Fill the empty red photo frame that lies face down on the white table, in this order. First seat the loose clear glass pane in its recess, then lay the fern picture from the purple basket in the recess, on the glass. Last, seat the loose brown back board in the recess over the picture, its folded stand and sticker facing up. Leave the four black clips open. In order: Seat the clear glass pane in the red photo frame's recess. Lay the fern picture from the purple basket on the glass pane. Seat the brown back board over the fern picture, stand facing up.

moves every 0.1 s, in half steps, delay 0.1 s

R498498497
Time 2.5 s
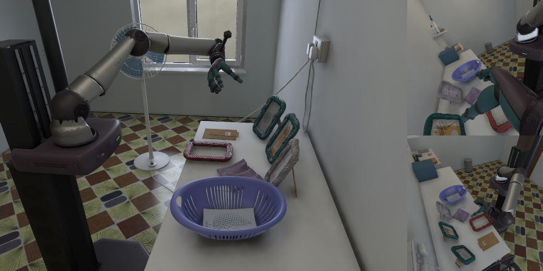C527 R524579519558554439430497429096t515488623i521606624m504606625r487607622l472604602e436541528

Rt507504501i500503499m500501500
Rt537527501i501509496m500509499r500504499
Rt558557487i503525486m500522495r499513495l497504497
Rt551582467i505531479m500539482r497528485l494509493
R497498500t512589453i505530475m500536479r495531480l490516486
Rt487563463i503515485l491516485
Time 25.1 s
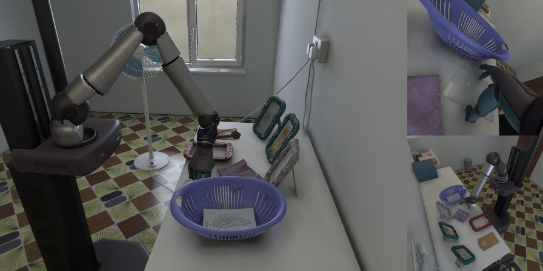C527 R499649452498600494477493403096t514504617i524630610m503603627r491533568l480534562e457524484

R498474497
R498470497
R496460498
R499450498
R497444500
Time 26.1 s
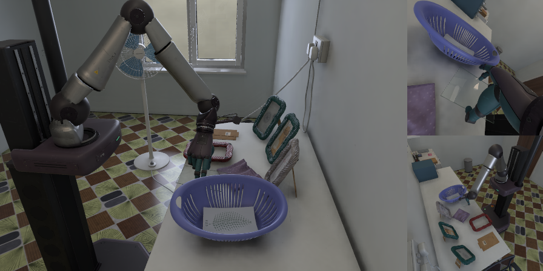C527 R499636452499600494477494403096t514503617i524630610m503603627r491533568l480534562e450515480

hold
R500496517e496502515
R501494539499498498500
R504492566499496498500
R505490585498494497500
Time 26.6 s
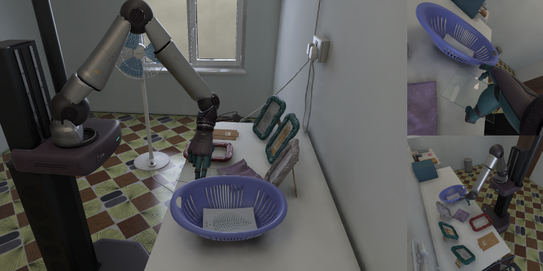C527 R499635457499600494478494403096t514503617i524630610m503603627r491533568l480534562e449516483

R506490604498494497500
R507488619498494497500
R508492630498494497500e494516554
R509496635499492496500e496524560
R507506636499492496500e501532563
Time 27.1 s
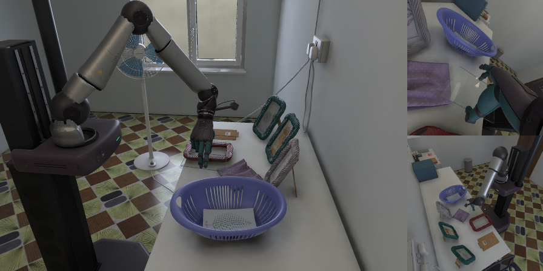C527 R502633480502600492482492402096t514503617i524630610m503603627r491533568l480534562e448518492

R506514634499492496500
R506520631e520548545
R508522623498494497500e523552542
R507522609e521552539
R505520592499496498500
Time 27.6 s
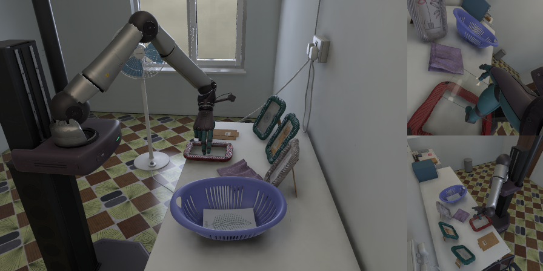C527 R504637506504599490486491401096t514503617i524630610m503602627r491533568l480534562e451527502

R503516575500496497500e514538527
R502512553e518530511
R501506532
hold
hold
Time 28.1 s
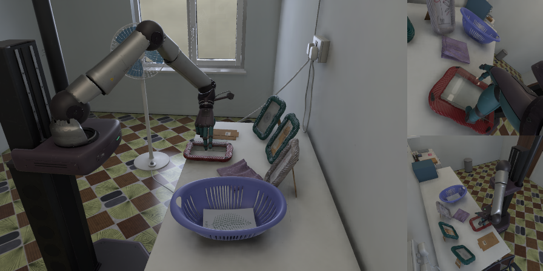C527 R504640517505599490488491401096t514503617i524630610m503602627r491533568l480534562e453533506

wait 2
R500506500504500499500
R501514502507502500500
R501520502507502500500
R501520502507502500500
R500516503
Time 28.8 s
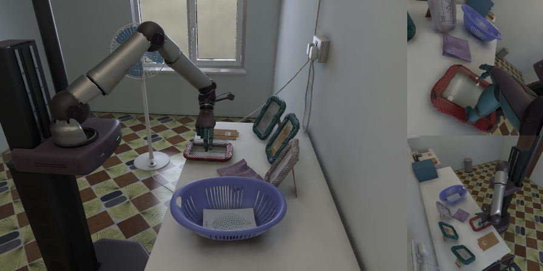C527 R505642518505600493487494401096t514503617i524630610m503602627r491533568l480534562e455534505

R498512501
R497510500
R499510498
hold
hold
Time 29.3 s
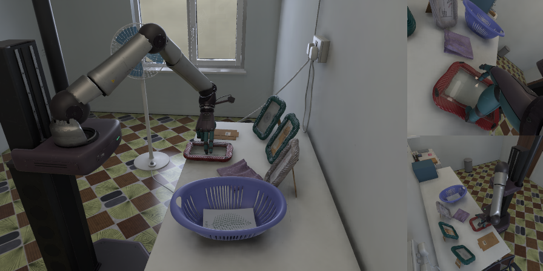C527 R505645518505600495487495401096t514503617i524630610m503602627r491533568l480534562e456535505

hold
hold
R496500495
hold
hold
R498500497
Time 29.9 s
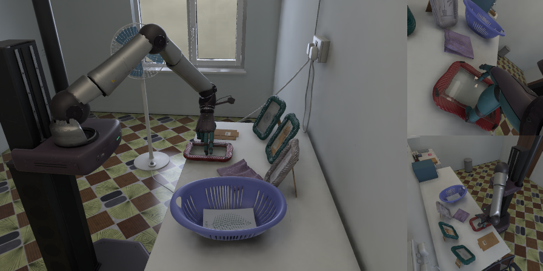C527 R505645518505600495487496401096t514503617i524630610m503602627r491533568l480534562e456535505

hold
hold
R498498497t501500500m500509499
Rt500501500m500513497
Rt500499500m500514497
Rt500499500m500509498
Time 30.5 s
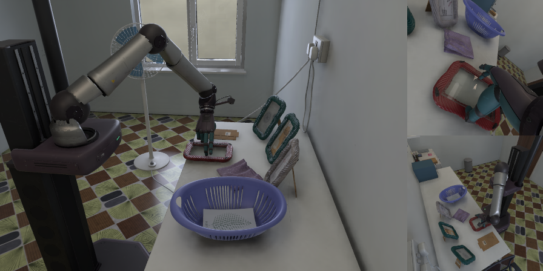C527 R505645518505600495487496401096t515504617i524630610m503613625r491533568l480534562e456535505

Rm500501500
Rm500496501
Rm500492502
Rm500496501
Rm501499500
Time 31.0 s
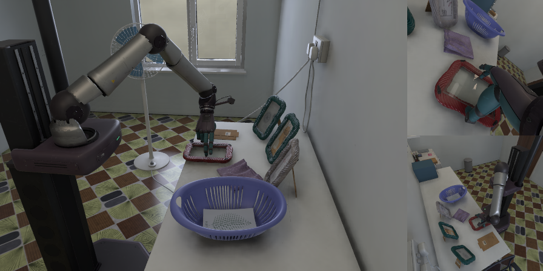C527 R505645517505600495487495401096t515503617i524630610m504611626r491533568l480534562e456535505

Rm501502499
hold
Rm500501499
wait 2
R499490498
R497482500
R495476504498498501500
R491476509496496501500
R485482523494488502500
